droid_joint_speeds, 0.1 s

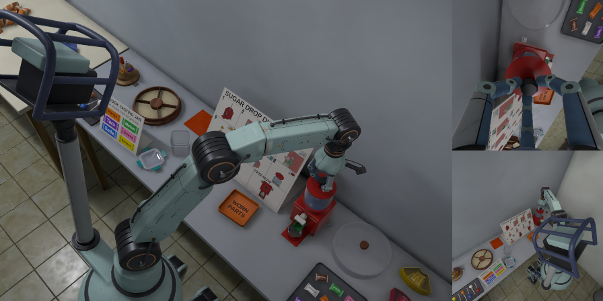R joints 29 25 63 4 83 168, 491 -260 254, -2 -1 -100, -96 28 1, 26, tips 0 -19 146, 20 13 146, -17 9 146. Torso joints 180. Base. Camera -220 -511 1324, 44 41 -80, 69 -72 1

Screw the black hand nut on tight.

[0.01, -0.08, 0.13, 0.04, -0.10, -1.93, 0.78, 0.000, -0.025, 0.001, 0.023, 0.017, 0.003, -0.015, 0.013, 0.002, 0.000, 0.000, 0.000, 0.00]
